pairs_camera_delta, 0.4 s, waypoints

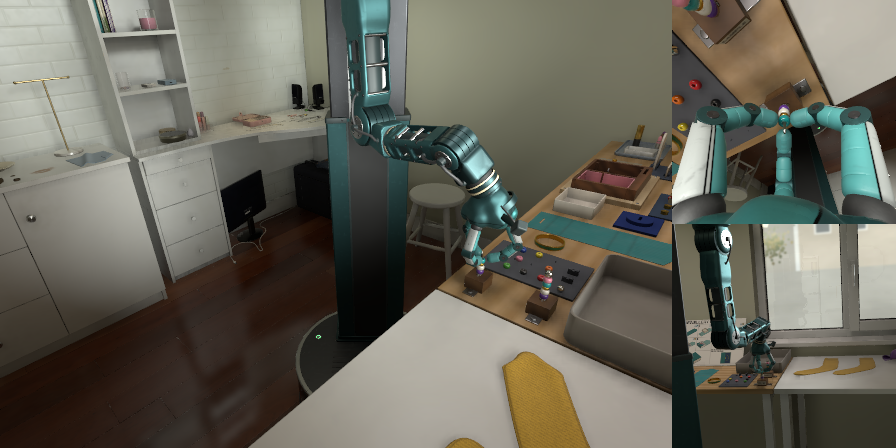R 294 75 791, 5 89 45, -95 -9 28, 17, tips 0 -17 136, 15 8 136, -14 8 136. Base. Camera 501, -5 -89 -45

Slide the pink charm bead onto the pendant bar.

position x=+16 y=-43 z=-9 rotation rx=-0.2 ry=-0.4 rz=-0.3 grip=+1 thumb thumb_x=+0 thumb_y=-1 thumb_z=+0 index index_x=+0 index_y=+0 index_z=+0 middle middle_x=+0 middle_y=+0 middle_z=+0 | base forward=+0 left=+0 turn_left=+0.0
